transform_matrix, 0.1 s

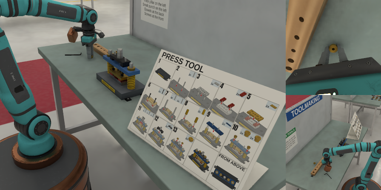R 486 -22 887, 0 0 -100, -93 -37 0, 26. Base. Camera -568 -1053 1418, 74 47 -48, 54 -84 3
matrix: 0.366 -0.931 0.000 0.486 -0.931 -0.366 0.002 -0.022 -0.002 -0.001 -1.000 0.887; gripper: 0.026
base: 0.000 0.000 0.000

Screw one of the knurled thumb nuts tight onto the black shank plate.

matrix: 0.366 -0.931 0.001 0.486 -0.931 -0.366 0.002 -0.023 -0.002 -0.001 -1.000 0.895; gripper: 0.017
